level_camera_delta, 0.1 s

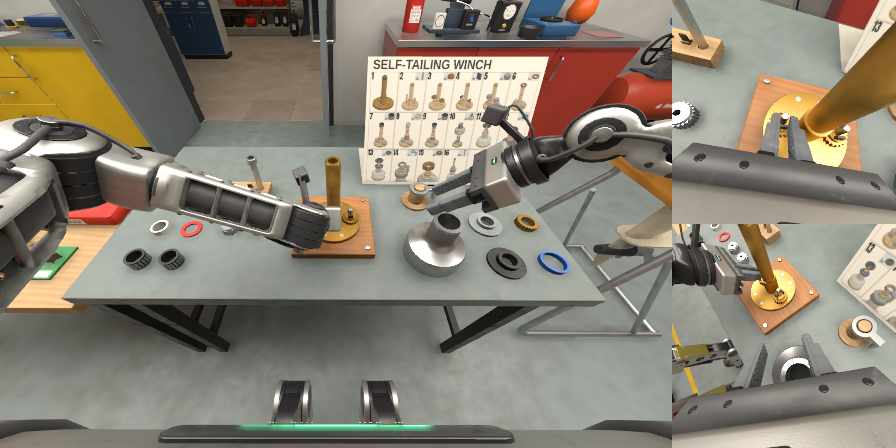R 193 295 311, -58 76 27, 43 0 90, 49. L -47 405 373, -1 67 74, 100 2 0, 12. Base. Head 0 50. Camera 470, 0 77 64, 100 0 0

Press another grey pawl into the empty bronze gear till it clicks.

R500500501500500500500 L500503499498500500488 B500500500
